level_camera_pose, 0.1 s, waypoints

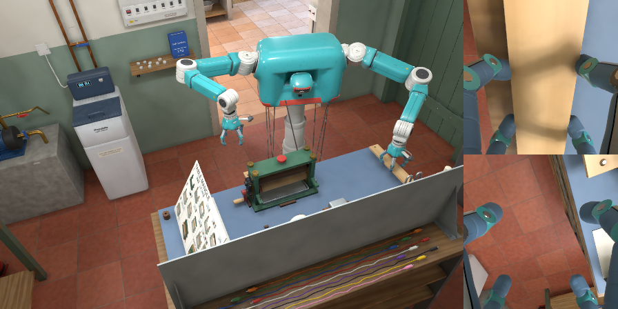R -80 1032 1239, 1 100 -1, -74 0 -68, 86, tips 0 -50 123, 50 0 123, 0 50 123, -50 0 123. L 675 1235 1216, -1 100 0, -43 -1 -90, 68, tips 0 43 123, 37 0 122, 0 -38 122, -41 0 123. Base. Camera 1292, -6 67 74, 100 8 0
R480758560501600499426500432086t500500500i500500500m500500500r500500500 L669809554499600500457499410068t500500500i500500500m500500500r500500500 B500500500

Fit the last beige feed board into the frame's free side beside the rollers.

R480758560502600498427500431087t500500499i499500500m500500501r500500501 L675796555496600500447498415054t500471491i460500480m500542480r544500480 B499500500
